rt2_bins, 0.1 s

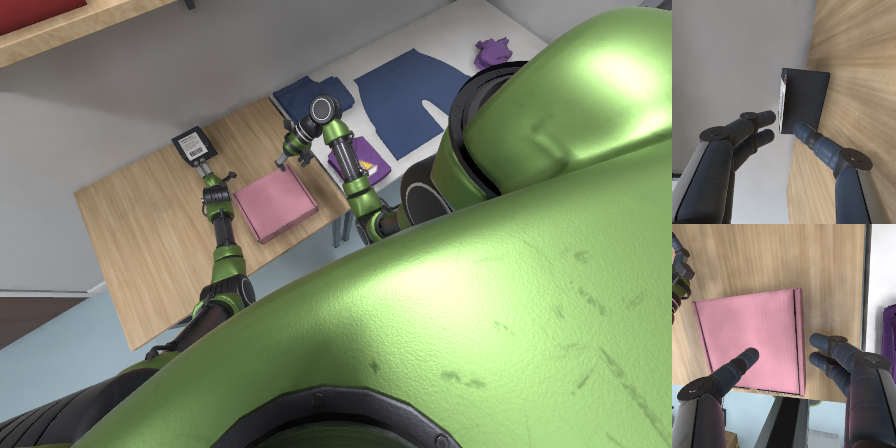R 518 -151 961, 17 24 -96, 0 -97 -24, 55, tips 0 -36 145, 12 36 147, -12 35 147. L 766 119 876, 100 2 -6, -6 0 -100, 20, tips 0 19 145, 12 -17 147, -12 -18 147. Base. Camera 77 -30 1629, 26 -18 -95, -56 -83 0

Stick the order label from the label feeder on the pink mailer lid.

0 128 128 128 128 128 128 143 128 128 128 128 128 128 128 128 128 133 128 128 128 128 128 229 128 132 129 128 124 129 128 125 129 128 128 128
